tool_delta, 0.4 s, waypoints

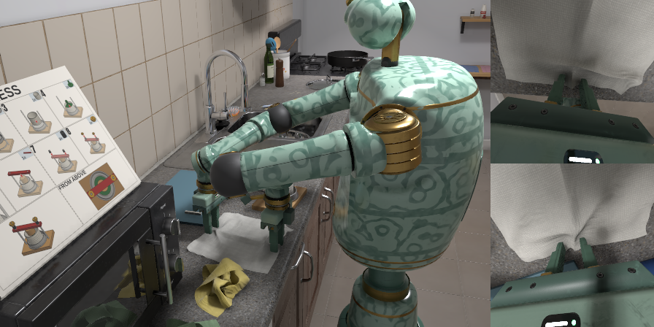R -124 712 1212, 0 100 0, -47 0 -88, 29. L 61 712 1107, -1 100 0, 44 0 90, 29. Base. Camera 726, -1 39 92, 100 4 0

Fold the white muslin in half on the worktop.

R501500504500500500496 L500500503500500500496 B500500500
